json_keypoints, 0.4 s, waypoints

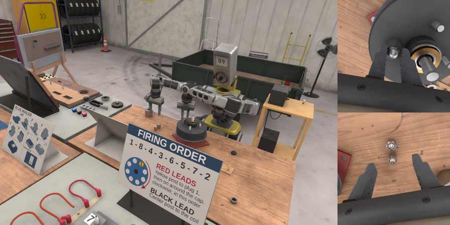R 359 -350 152, 0 0 -100, 11 -99 0, 58. L 314 -139 164, 0 0 -100, -31 95 0, 22. Base. Camera 1434 422 865, -75 -46 -47, -55 83 6
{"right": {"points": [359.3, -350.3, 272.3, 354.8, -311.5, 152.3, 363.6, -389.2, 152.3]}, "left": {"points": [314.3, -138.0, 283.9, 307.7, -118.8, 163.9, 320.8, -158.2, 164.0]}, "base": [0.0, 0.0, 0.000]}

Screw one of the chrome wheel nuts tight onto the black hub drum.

{"right": {"points": [359.5, -350.2, 272.4, 355.0, -311.5, 152.4, 363.8, -389.1, 152.5]}, "left": {"points": [314.9, -137.2, 284.0, 313.5, -127.9, 163.9, 316.4, -147.7, 164.0]}, "base": [0.1, 0.1, 0.000]}
